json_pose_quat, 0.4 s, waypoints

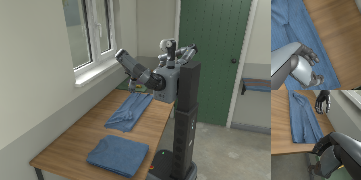R 411 -410 151, -1 0 -100, 41 91 0, 37, tips 17 20 124, 26 73 124, 6 73 125, -15 73 121. L 506 -66 148, 49 -60 -63, 21 -62 76, 37, tips 17 -20 123, 26 -73 125, 6 -74 125, -15 -73 121. Base. Camera -578 1266 895, 56 -72 -41, -80 -60 -3
{"right": {"position": [0.411, -0.410, 0.151], "rotation": [0.004, -0.212, -0.977, 0.001], "gripper": 0.037, "thumb": [0.017, 0.020, 0.124], "index": [0.026, 0.073, 0.124], "middle": [0.006, 0.073, 0.125], "ring": [-0.015, 0.073, 0.121]}, "left": {"position": [0.506, -0.066, 0.148], "rotation": [0.385, 0.879, 0.205, 0.190], "gripper": 0.037, "thumb": [0.017, -0.020, 0.123], "index": [0.026, -0.073, 0.125], "middle": [0.006, -0.074, 0.125], "ring": [-0.015, -0.073, 0.121]}, "base": [0.000, 0.000, 0.000]}

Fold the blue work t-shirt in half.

{"right": {"index": [0.026, 0.074, 0.124]}, "left": {"position": [0.541, -0.092, 0.129], "rotation": [0.377, 0.663, 0.617, 0.194], "thumb": [0.017, -0.020, 0.124], "middle": [0.006, -0.074, 0.124]}}
